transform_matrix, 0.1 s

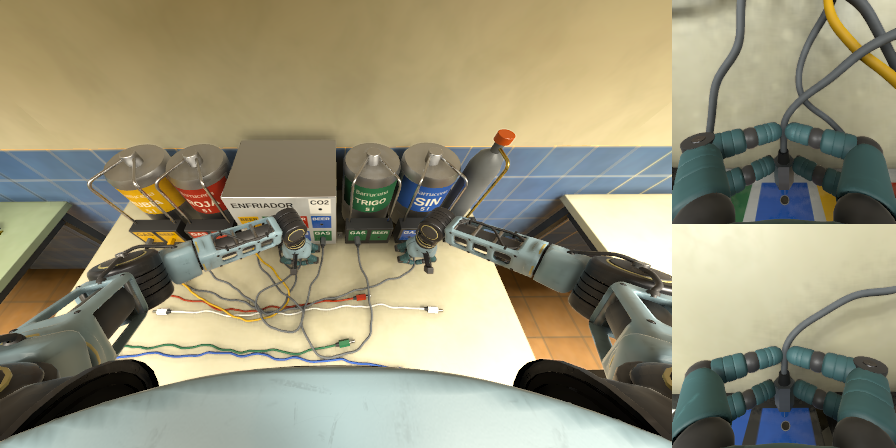R 446 -255 28, 3 0 -100, 0 100 0, 2, tips 19 -8 109, 19 10 109, -19 16 108, -19 -15 108. L 442 115 29, 3 1 -100, -1 100 1, 2, tips 19 8 108, 19 -10 108, -19 -15 108, -19 15 108. Base. Head 0 56. Camera 126 -1 716, 56 0 -83, 0 -100 0
right matrix: -0.999 -0.003 0.033 0.446 -0.003 1.000 -0.004 -0.255 -0.033 -0.004 -0.999 0.028; gripper: 0.002; thumb: 0.019 -0.008 0.109; index: 0.019 0.010 0.109; middle: -0.019 0.016 0.108; ring: -0.019 -0.015 0.108
left matrix: -0.999 -0.008 0.035 0.442 -0.008 1.000 0.006 0.115 -0.035 0.006 -0.999 0.029; gripper: 0.002; thumb: 0.019 0.008 0.108; index: 0.019 -0.010 0.108; middle: -0.019 -0.015 0.108; ring: -0.019 0.015 0.108
base: 0.000 0.000 0.000
head: 0.000 0.977

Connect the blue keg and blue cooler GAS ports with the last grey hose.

right matrix: -0.999 -0.012 0.042 0.446 -0.012 1.000 -0.001 -0.256 -0.042 -0.001 -0.999 0.027; gripper: 0.000; thumb: 0.019 -0.002 0.104; index: 0.019 0.000 0.102; middle: -0.019 0.007 0.102; ring: -0.019 -0.007 0.103
left matrix: -0.999 -0.009 0.040 0.442 -0.009 1.000 0.003 0.116 -0.040 0.003 -0.999 0.027; gripper: 0.000; thumb: 0.019 0.002 0.104; index: 0.019 0.000 0.102; middle: -0.019 -0.007 0.102; ring: -0.019 0.007 0.102
